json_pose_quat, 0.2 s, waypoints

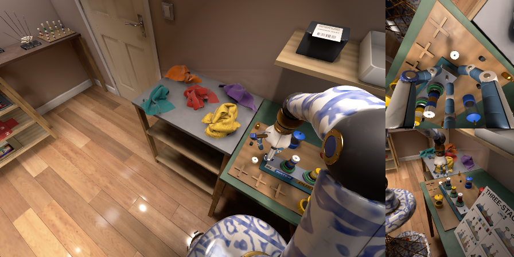R 452 123 108, -1 -1 -100, 99 13 -1, 38, tips 0 -27 146, 23 14 147, -24 14 147. Base. Camera 4 192 683, 53 34 -78, 54 -84 0
{"arm": {"position": [0.452, 0.123, 0.108], "rotation": [0.002, -0.658, -0.753, 0.005], "gripper": 0.038, "thumb": [0.000, -0.027, 0.146], "index": [0.023, 0.014, 0.147], "middle": [-0.024, 0.014, 0.147]}, "base": [0.000, 0.000, 0.000]}

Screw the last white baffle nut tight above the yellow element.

{"arm": {"position": [0.451, 0.145, 0.068], "rotation": [0.000, -0.528, -0.849, 0.001], "index": [0.023, 0.013, 0.147]}}
